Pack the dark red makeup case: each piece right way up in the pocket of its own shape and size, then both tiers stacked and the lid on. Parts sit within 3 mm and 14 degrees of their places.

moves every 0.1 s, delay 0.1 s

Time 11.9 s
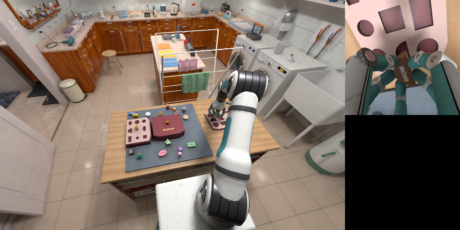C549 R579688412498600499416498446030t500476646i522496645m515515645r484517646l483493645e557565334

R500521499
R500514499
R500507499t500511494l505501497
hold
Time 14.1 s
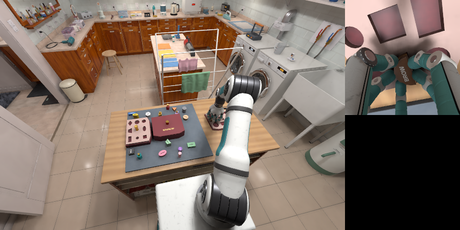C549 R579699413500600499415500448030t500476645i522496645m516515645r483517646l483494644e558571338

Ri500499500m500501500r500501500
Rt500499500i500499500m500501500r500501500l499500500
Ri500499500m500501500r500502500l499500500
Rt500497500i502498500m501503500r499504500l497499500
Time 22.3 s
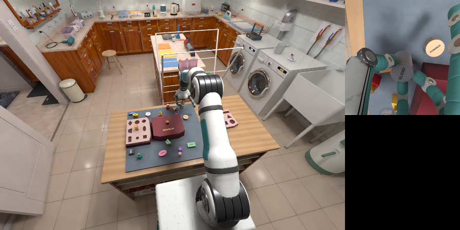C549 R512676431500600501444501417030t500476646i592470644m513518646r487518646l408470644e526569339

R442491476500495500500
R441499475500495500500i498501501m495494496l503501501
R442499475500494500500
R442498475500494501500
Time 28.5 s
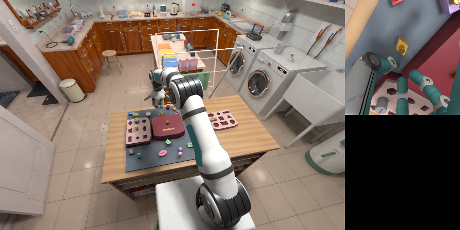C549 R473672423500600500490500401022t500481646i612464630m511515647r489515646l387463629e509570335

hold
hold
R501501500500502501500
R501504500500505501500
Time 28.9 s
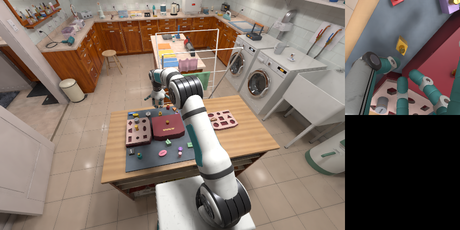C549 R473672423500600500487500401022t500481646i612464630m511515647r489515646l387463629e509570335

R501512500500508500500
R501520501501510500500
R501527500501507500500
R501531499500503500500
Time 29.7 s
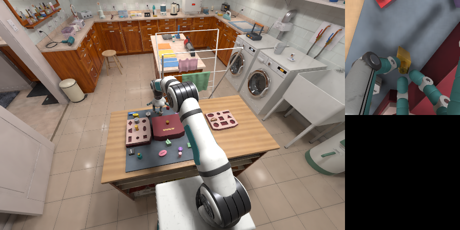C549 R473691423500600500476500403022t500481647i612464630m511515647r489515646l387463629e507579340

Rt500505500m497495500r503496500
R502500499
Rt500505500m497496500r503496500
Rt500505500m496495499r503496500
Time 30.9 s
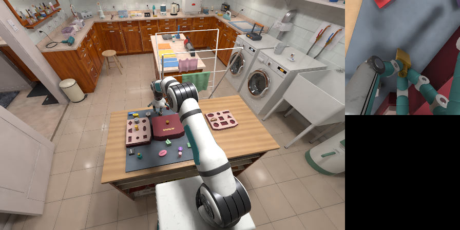C549 R473691423500600500476500403009t500487646i604466636m508510647r493510646l395466636e507580340

Ri494502504l506502504
Ri493502504l505502503
R501498499500501500500i493502504
R499493498500504500500i493502504l505502503
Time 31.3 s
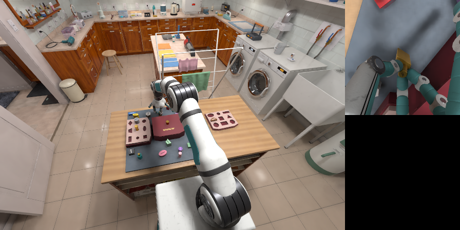C549 R473691423500600500476500403009t500487646i596469641m508510647r493510646l402468641e507580340

R495485496500508500500i493502504l506502503
R487471492500518500500
R479459489500528501500l504501502
R473452486500535501500m493490494r506492495l504501502
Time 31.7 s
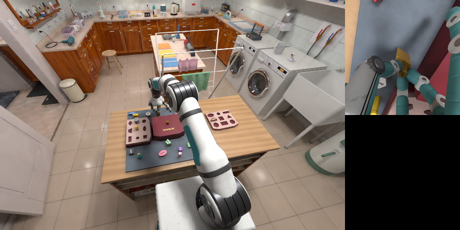C549 R467680421500600500452500413009t500487646i590471645m508510647r493510646l408470644e506574336

R471453485500539500500t500513493m492489493r507491494
R470463484500541500500t500515492m492488492r508490493
R470476484500541500500t500516491m491487491r508489492
R470488485500541501500
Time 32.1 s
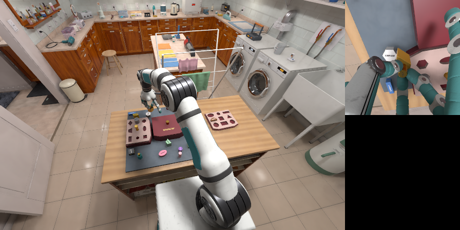C549 R454665414500600501411500455009t500488646i590471645m507510647r493510646l410471645e502568330

R470495485500541501500
R470499484499541501500
R470499484500541501500
R470499484500541501500
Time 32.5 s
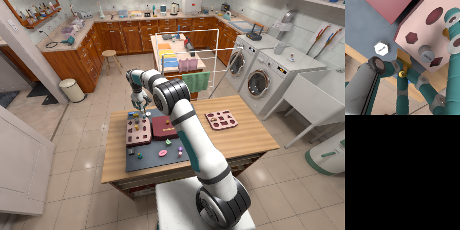C549 R441664408500600501401500515009t500488646i590471645m507510647r493510646l411471645e496569327

R470499484500541501500
R471499485500541501500
R471500485500540501500
R473506485500538501500
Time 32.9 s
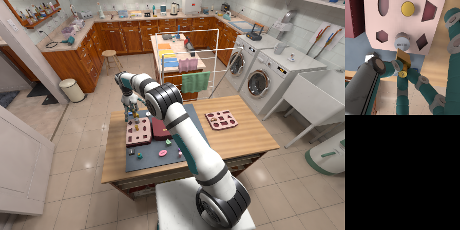C549 R427664402500600502428499569009t500488646i590471645m507510647r493510646l411471645e490572325

R477515487499534501500
R485525491500523501500
R492532495500512501500
R498526497500505501500
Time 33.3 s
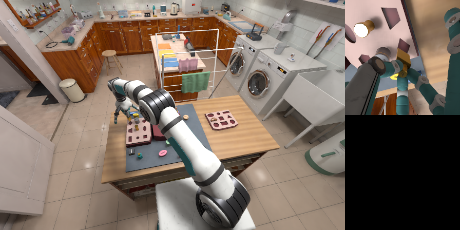C549 R420675398500600501457499590009t500488646i590471645m507510647r493510646l411471645e485579325

R501515499
R502505499
hold
hold
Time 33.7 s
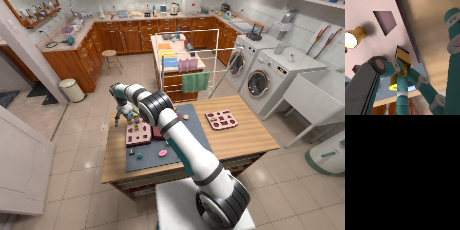C549 R419679398499600501458498591009t500488646i590471645m507510647r493510646l411471645e484580326

hold
R501499499
R501500499
R502501499499500501500
R502502500498501501500
R502502500
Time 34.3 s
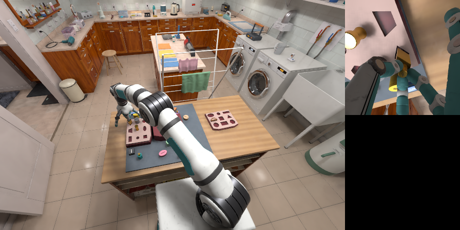C549 R419680398498600500458499591009t500488646i590471645m507510647r493510646l411471645e484581327

R501502499
R501503498
R502503498
R502503499
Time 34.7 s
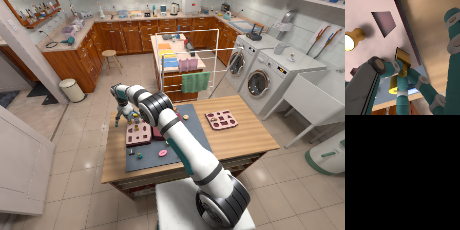C549 R419682398498600499459500591009t500488646i590471645m507510647r493510646l411471645e484582327

R501503500
R501504499
hold
hold
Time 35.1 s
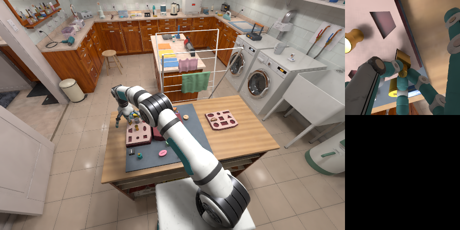C549 R420683398498600499459500591009t500488646i590471645m507510647r493510646l411471645e484583327

R501499499
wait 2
Rt500508496m496493496r504495497
Rt500501500m500499500r500499500
Rt500499500m500501500r500501500
Rm500501500r500501500
R502500499t500499499m500501499r500501499
Rm501501499r499501499
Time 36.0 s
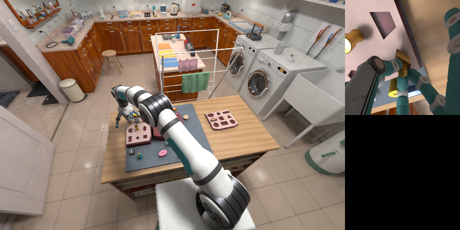C549 R419683398498600499459500591012t500486647i590471645m508512648r492511647l411471645e484583327

Rt500495499i502500499m503504499r497504499l498500499
Rt500494500i512496493m504504500r496504500l488496493
Rt500496500i516495490m503503500r497503501l485495491
Ri515495490m501501500l483494488
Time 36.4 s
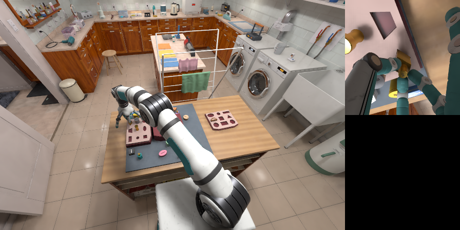C549 R420684398498600499459500591021t500481646i596469642m511515647r489515646l404469642e484583327

R502495500500498500500i512496491l488496491
R503488501500495500500i508497493l491497493
R506484504501487500500t500496500i506498495m502503500r498503500
R511483508501476500500t500493500m504506500r496506500
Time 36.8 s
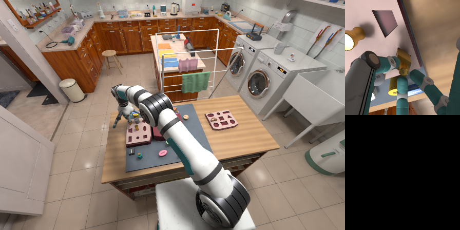C549 R420680399498600499453500588023t500480646i610464631m512516647r488516647l389464631e485581327

R515487512501467500500t500490500m506508500r494509500l499500499
R517493515501462500500t500491500m506508500r494508500
R518498515500460500500
R518499515500459500500
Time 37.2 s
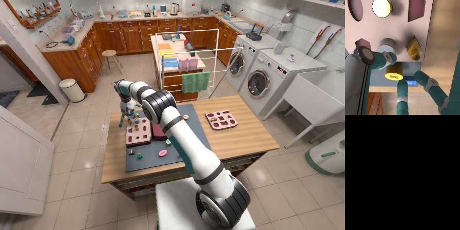C549 R427677405498600499412499548046t500469646i613463629m518525646r482525647l389464631e488581329

R518499515501459500500l498499498
R518499514501459500500
R518499515501458500500
R518499515501458500500l499500499
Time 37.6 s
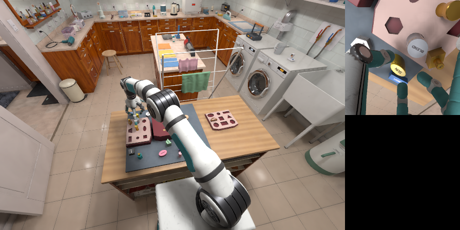C549 R433677411499600499400499496048t500468646i613463629m519526646r481526647l388463630e491582333

R518499515501459499500
R518498515501459499500
R517498515501459500500
R518499515501459500500l498499498
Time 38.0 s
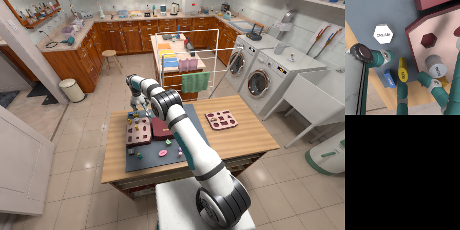C549 R442677419500600500426500433048t500468646i613463629m519526646r481526647l389464631e494585336

R517502514500460500500
R516508513500463500500
R513512510501471500500l499500499
R508513505501483500500
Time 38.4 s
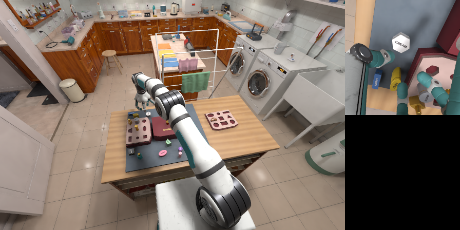C549 R447679424500600500467500406048t500468646i613463629m519526646r481526647l387463629e496589339

R504509502500492500500
R503504500500497500500
R502500499
hold
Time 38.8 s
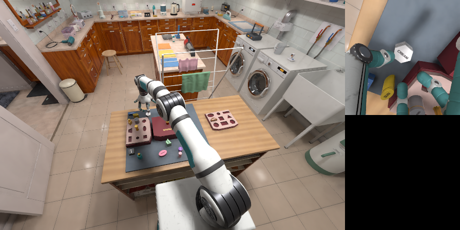C549 R449683425500600500478500402048t500468646i613463629m519526646r481526647l388464630e497591340

hold
R501501499500499500500
R502506499
R502515499
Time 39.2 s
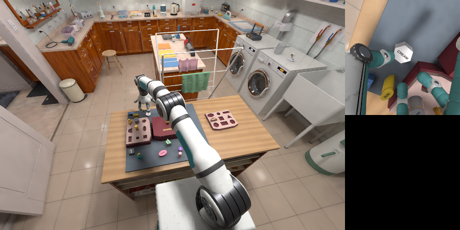C549 R449684425500600500479500402048t500468646i613463629m519526646r481526647l389464631e497592340

R502523499
R501528499
R501527499
R501519499
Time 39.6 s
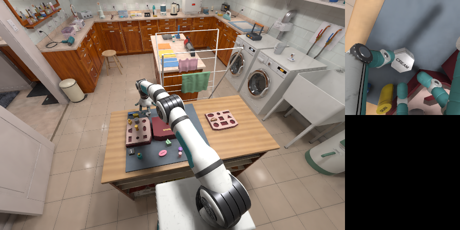C549 R449694425500600500479500402048t500468646i613463629m519526646r481526647l389464631e496598341

R501509499t500501500m499499500r501499500
Rt500504500m497496500r503496500
Rt500508500m495493500
Rm497496500r503496500
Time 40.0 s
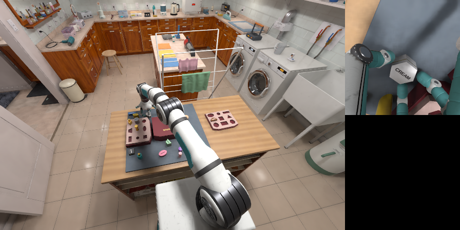C549 R449698425500600500479500402043t500470646i613463629m517524647r483524647l389464631e496600342

Rm497496500r503496500
Rt500502499m498498499r502497499
Rt500508496i498501502m495493496r505493496l501500501
Rt500514492i495502505m492489493r508489493l504501503
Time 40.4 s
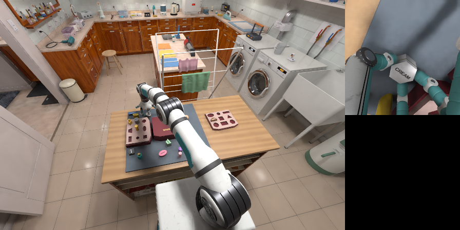C549 R449698425500600500479500402036t500474646i612464630m515520646r484521647l389464631e496600342

Rt500516492i493502506m491488493r509488493l507502506
Ri493502506m492489494l506502505
Ri494502505l506502505
Ri494502505l506502504
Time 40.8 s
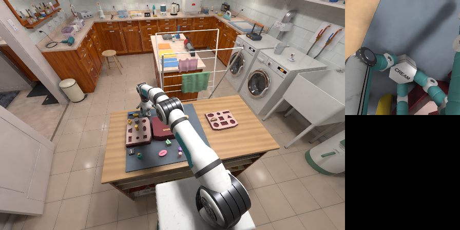C549 R449698425500600500479500402035t500475646i605466636m515520646r485521646l396466637e496600342

hold
R502498499l503501502
R506493498i498501501l505502503
R514485497500502500500l506502504
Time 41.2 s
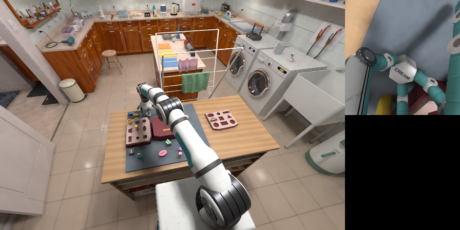C549 R450697425500600500479500402035t500475646i600468640m515520646r485521646l402468641e496599341

R530471496501506500500
R547459495501509500500i496501502r508488494l503501502
R559453493500511500500i495502503
R564456492499512500500i494502503
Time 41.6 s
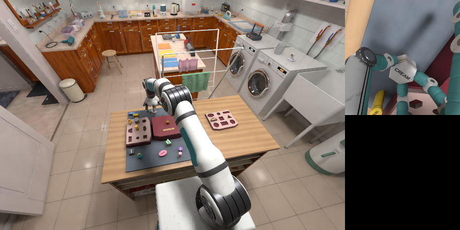C549 R467682423500600501467501406035t500475646i597469642m515520646r485521646l406470643e506577338

R565468492500513500500
R566482493500514500500i496501502
R566493493499514500500i496501502
R566498493499514499500
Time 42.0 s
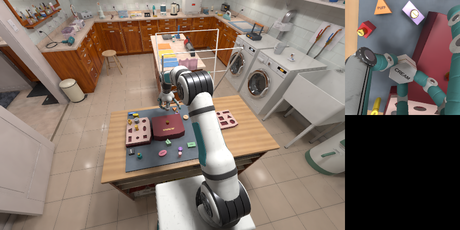C549 R495674421499600501449501414035t500475646i591470644m515520646r485521646l406470644e519562333

R566499492500515499500
R566498492500515500500
R566498492500515500500
R565499493500515500500
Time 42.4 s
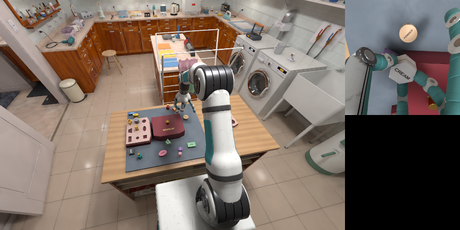C549 R523673417499600501431500428035t500475646i590471645m515520646r485521646l406470644e532557330

R565499493500516499500
R565500493500516499500
R565499492500516500500
R566499492500516500500
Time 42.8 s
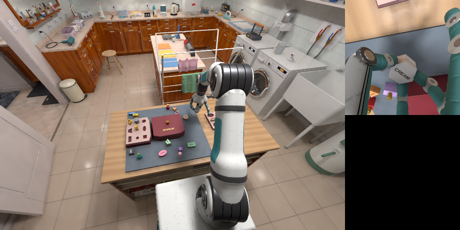C549 R551674414499600501416500446035t500475646i590471645m515520646r485521646l406470644e543555328

R566499492500516500500
R565499493500515500500
R564499493501515499500
R564500492501515499500
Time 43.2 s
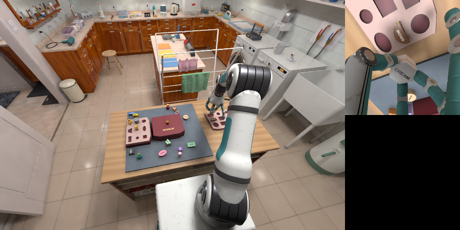C549 R579674411499600502405500467035t500475646i590471645m515520646r485521646l406470644e555556327

R565502492500515500500
R564506492500515500500
R559518493500514500500
R551531494500512499500
